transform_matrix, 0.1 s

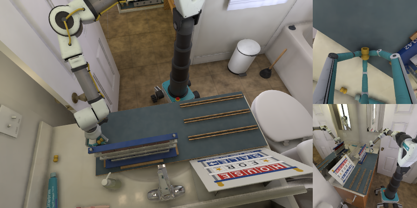R 349 -731 30, 0 -16 -99, 99 -15 3, 18, tips 0 -15 199, 14 9 199, -13 8 199. Base. Camera 737 -507 945, -45 16 -88, 42 90 -5
matrix: 0.147 0.989 0.002 0.349 0.977 -0.145 -0.159 -0.731 -0.157 0.026 -0.987 0.030; gripper: 0.018; thumb: 0.000 -0.015 0.199; index: 0.014 0.009 0.199; middle: -0.013 0.008 0.199
base: 0.000 0.000 0.000

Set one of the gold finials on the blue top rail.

matrix: 0.147 0.989 0.002 0.349 0.977 -0.145 -0.159 -0.731 -0.157 0.026 -0.987 0.031; gripper: 0.002; thumb: 0.000 0.005 0.191; index: -0.012 -0.007 0.187; middle: 0.013 -0.007 0.187
